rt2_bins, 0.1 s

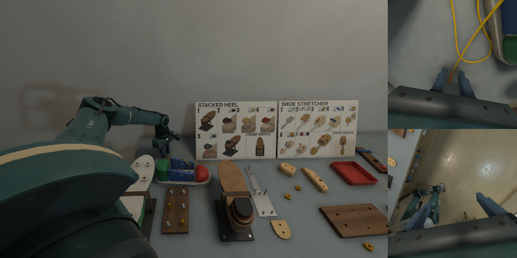R 268 -398 401, 0 0 -100, 0 -100 0, 110. L 429 580 19, 0 0 -100, -99 -15 0, 28. Base. Head 43 34. Camera 94 60 587, 60 56 -56, 68 -73 0

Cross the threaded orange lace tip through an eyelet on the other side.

0 128 128 128 128 128 128 0 128 128 127 128 128 128 189 128 128 128 128 128
